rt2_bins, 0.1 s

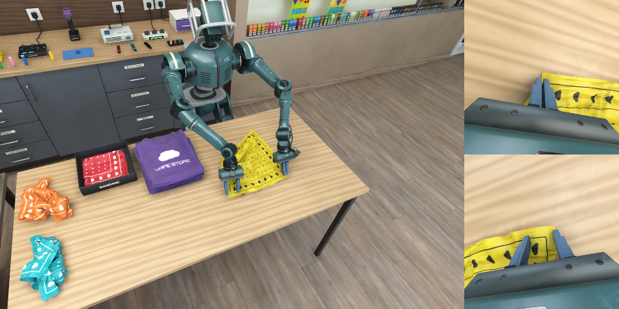R 689 -153 16, 41 -6 -91, -13 -99 1, 45. L 688 150 16, 41 -1 -91, 0 -100 1, 3. Base. Camera 1392 -560 1102, -61 34 -72, 43 90 6

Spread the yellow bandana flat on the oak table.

0 128 128 128 128 128 128 152 128 128 128 128 128 128 255 128 128 128
